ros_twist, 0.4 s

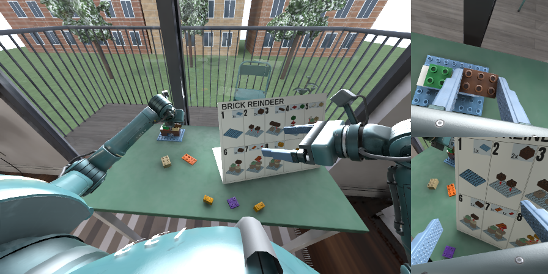R 425 -93 227, 45 69 -56, 85 -52 5, 110. L 599 311 89, 62 13 -77, 20 -98 0, 46. Base. Camera 110 23 482, 72 21 -67, 28 -96 0

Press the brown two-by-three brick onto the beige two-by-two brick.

right_twist: {linear: {x: 0.000, y: 0.000, z: 0.000}, angular: {x: 0.00, y: 0.00, z: 0.00}}
right_gripper: {position: 0.110}
left_twist: {linear: {x: 0.002, y: 0.003, z: -0.017}, angular: {x: -0.01, y: 0.04, z: 0.00}}
left_gripper: {position: 0.037}
cmd_vel: {linear: {x: 0.000, y: 0.000}, angular: {z: 0.000}}
